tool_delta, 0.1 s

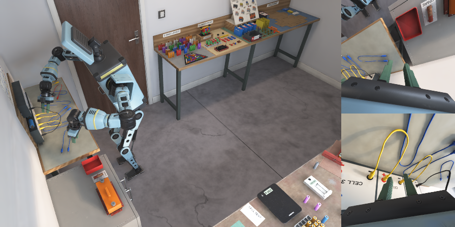R -1033 1345 1501, -9 82 -57, 99 0 -16, 30. L -629 1199 1068, -26 97 3, -11 0 -99, 30. Base. Camera 1432, -1 68 73, 100 2 0

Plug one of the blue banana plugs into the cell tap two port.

R508507495486500480500 L500500500 B500500500
